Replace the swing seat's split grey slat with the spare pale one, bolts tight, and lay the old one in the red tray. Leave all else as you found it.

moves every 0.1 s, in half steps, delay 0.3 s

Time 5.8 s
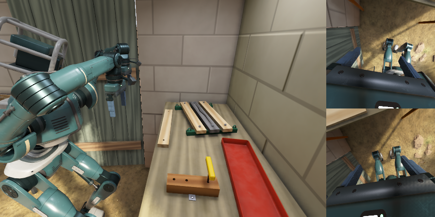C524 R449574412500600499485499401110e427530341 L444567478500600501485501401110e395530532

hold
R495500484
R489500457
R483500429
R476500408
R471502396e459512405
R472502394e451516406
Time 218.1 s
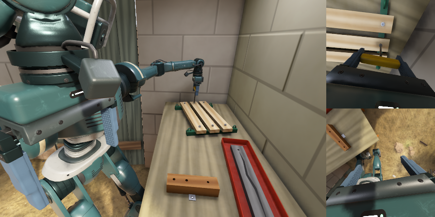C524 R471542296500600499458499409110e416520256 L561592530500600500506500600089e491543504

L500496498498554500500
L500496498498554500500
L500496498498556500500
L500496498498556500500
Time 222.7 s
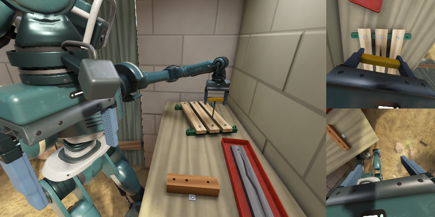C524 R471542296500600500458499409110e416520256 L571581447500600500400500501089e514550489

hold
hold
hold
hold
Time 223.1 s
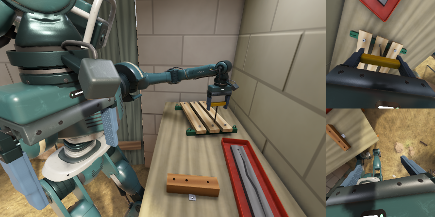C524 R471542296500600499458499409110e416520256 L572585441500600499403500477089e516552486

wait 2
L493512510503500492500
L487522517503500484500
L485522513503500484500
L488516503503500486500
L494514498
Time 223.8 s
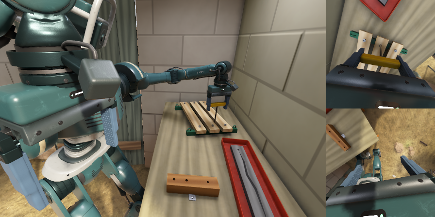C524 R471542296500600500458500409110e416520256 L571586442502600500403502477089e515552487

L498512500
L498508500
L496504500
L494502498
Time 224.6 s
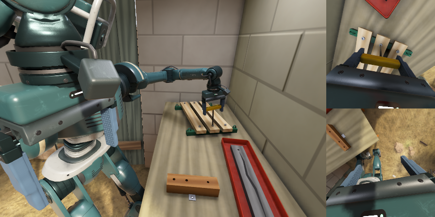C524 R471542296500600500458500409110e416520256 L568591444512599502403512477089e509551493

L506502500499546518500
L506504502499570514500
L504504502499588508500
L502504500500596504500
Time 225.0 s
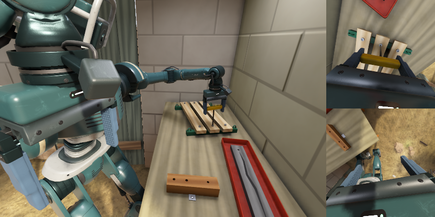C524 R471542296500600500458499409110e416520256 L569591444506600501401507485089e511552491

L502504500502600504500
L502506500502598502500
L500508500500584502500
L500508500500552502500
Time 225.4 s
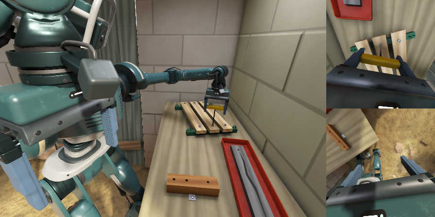C524 R471542296500600500458500409110e416520256 L570591444501600499409501543089e513553489

hold
hold
hold
L500508502500470500500
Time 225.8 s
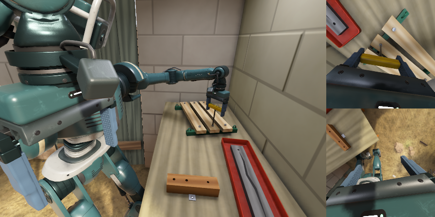C524 R471542296500600500458500409110e416520256 L571591444500600500448500585089e513553489

L500508502500444500500
L500506502500456500500
hold
hold
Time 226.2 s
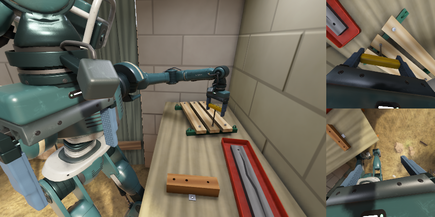C524 R471542296500600500458500409110e416521256 L571591444500600500442500581089e513553489

hold
L500500500500546502500
L500498500500592502500e500494500
L500498500500604500500
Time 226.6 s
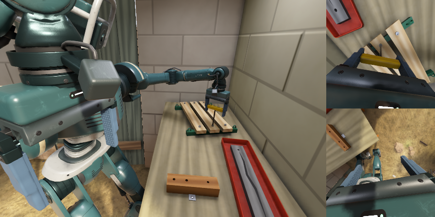C524 R471542296500600500458499409110e416521256 L571592444500600500427500569089e513553489

L500498500500594500500
L500498500500578500500
L500498500500562502500
L500498500500554500500
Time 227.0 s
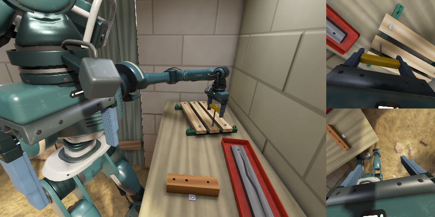C524 R471542296500600500458499409110e415520256 L571592444500600500471500596089e513552489

L500498500500554500500
L500498500500554500500
L500498500500552500500
L500498500500554500500
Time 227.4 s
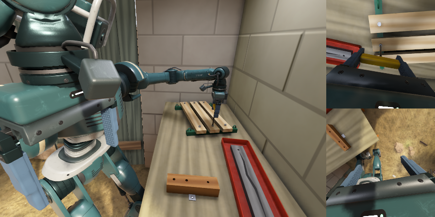C524 R471542296500600500458499409110e415520256 L571592444500600500516501599089e513553489

L500498500500554500500
L500498500500552500500
L500498500500554500500
L500498500500554500500
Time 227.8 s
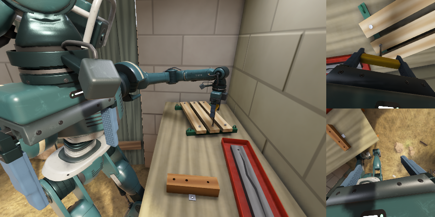C524 R471542296500600500458499409110e415520256 L571592444500600500558500581089e513553489

L500498500500554500500
L500498500502554500500
L500498500502554500500
L500498500500556500500
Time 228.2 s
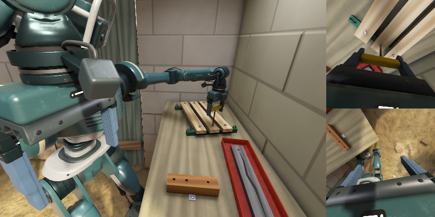C524 R471542296500600500458499409110e415520256 L571592444500600500585500553089e513553489

L500498500500554500500
L500498500500542500500
L500498500502530500500
L500500500500490500500
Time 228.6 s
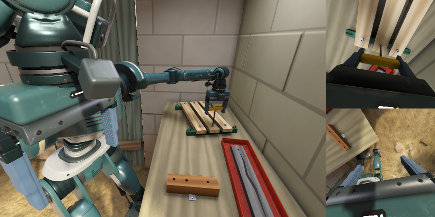C524 R471542296500600500458499409110e415520256 L571592444500600500599500517089e513553489

hold
hold
hold
hold
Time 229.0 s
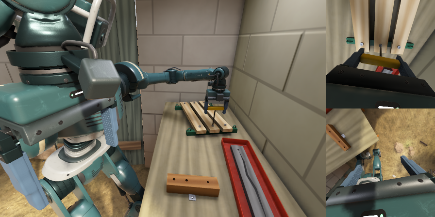C524 R471542296500600500458499409110e415520256 L571592444500600500600500502089e513553489

L500498500500494500500
L500494500500488500500
L500486500500490500500
L500480500
L500484500
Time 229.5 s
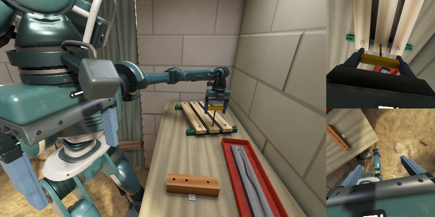C524 R471542296500600500458499409110e415520256 L571592444500600500600500506089e513553489

hold
hold
hold
L492500475500514500500
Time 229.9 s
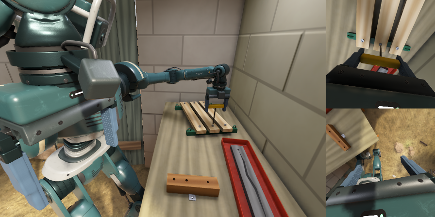C524 R471542296500600500458500409110e415520256 L571588444500600500599500512089e514552488

L484498447500530500500
L474496414500546500500
L468494391500558500500
L465492379500564500500
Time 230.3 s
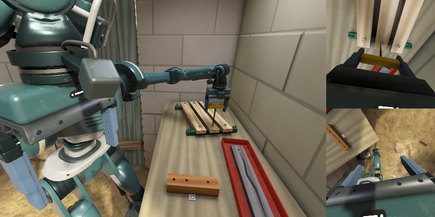C524 R471542296500600499458499409110e415520256 L569588441500600500600500505089e514552488

L463492375498568500500e547498435
L463494377498568500500e545478433
L463494377500568500500e546474421
L463494377500568500500e542474413
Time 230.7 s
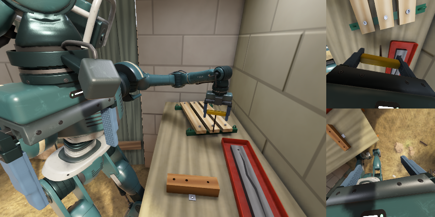C524 R471542296500600499458499409110e415520256 L563587417500600500592500462089e522555478

L463494377500568502500e537476408
L463494377498568500500e531470402
L463494377498568500500e523478399
L463494379500566500500e516488395
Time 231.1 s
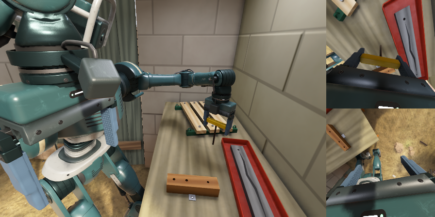C524 R471542296500600499458499409110e416520256 L555586390500600500561500421089e532551461

L464498383500564500500e508492392
L469506400500554500500
L477514426498540500500
L487520461498524500500
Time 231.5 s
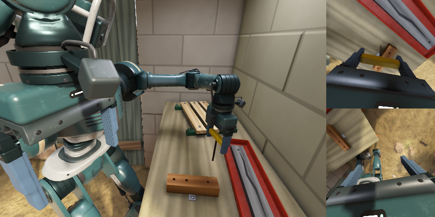C524 R471542296500600499458499409110e415520256 L547585364500600501515501401089e537546439

L497520488
L500512500
hold
hold
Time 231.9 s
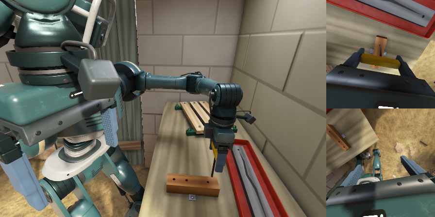C524 R471542296500600499458499409110e415520256 L543588351500600500489500401089e537546423

hold
L502500500
hold
L500500500
hold
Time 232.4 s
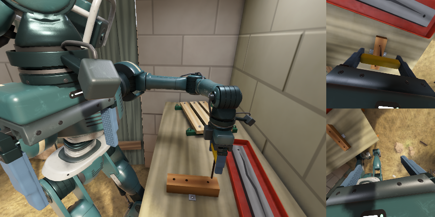C524 R471542296500600500458500409110e415520256 L543589351500600500490500401089e537547424

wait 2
L490508501
L482518503
L486520503
L494516502500500502500
